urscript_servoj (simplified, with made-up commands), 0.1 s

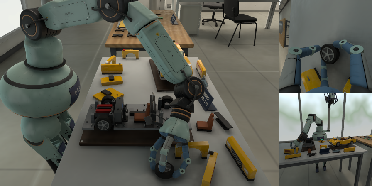R joints 28 64 69 -58 57 -52, 450 -461 28, -33 -67 -67, 29 60 -75, 46, tips 0 -24 142, 33 12 145, -33 12 145. Torso joints 303. Base. Camera 390 -942 550, -2 87 -49, 100 2 0
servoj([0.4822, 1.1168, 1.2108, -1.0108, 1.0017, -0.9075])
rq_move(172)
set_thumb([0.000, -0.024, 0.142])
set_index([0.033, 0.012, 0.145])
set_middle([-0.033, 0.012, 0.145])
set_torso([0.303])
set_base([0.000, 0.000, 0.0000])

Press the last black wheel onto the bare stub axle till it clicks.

servoj([0.4825, 1.1092, 1.2154, -1.0094, 1.0032, -0.9104])
rq_move(155)
set_thumb([0.000, -0.032, 0.147])
set_index([0.032, 0.018, 0.146])
set_middle([-0.031, 0.018, 0.147])
